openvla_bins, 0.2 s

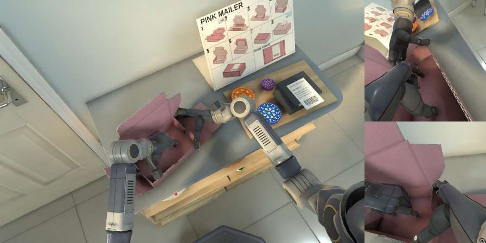R 1 44 952, -56 78 28, -60 -61 51, 96, tips 20 -29 112, 20 125 110, 3 127 110, -12 124 110, -29 120 89. L -59 115 957, 5 45 89, -72 63 -28, 54, tips 15 1 124, 14 -94 125, 6 -43 74, -10 -41 66, -22 -39 59. Base. Camera 915, -6 -46 -89

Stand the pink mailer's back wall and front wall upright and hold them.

128 127 129 128 128 128 255 128 129 129 128 128 128 129 127 129 128 127 128 128 127 129 128 128 128 128 128 128 103 128 127 128 129 129 129 128 128 128 128 128 128 128 128 128 128 128 128
